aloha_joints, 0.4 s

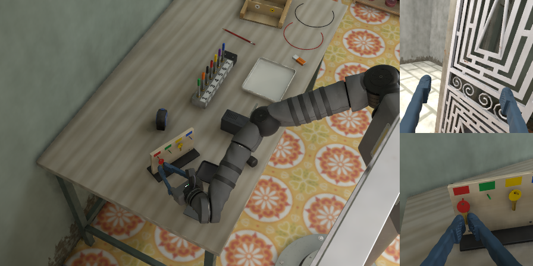R joints 67 12 -97 56 56 -130 -16, 710 -287 75, 45 -86 -26, -89 -46 0, 5. L joints -12 18 81 110 -113 99 -83, 306 631 229, 99 -12 -7, -12 -99 3, 124. Camera 791 580 1508, -13 -56 -81, -98 20 2
[-0.209, 0.311, 1.418, 1.920, -1.970, 1.730, -1.451, 1.00, 1.170, 0.202, -1.699, 0.985, 0.980, -2.268, -0.271, 0.04]

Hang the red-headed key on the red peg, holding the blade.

[-0.209, 0.311, 1.418, 1.920, -1.970, 1.730, -1.451, 1.00, 1.177, 0.210, -1.712, 0.968, 0.963, -2.222, -0.298, 0.00]
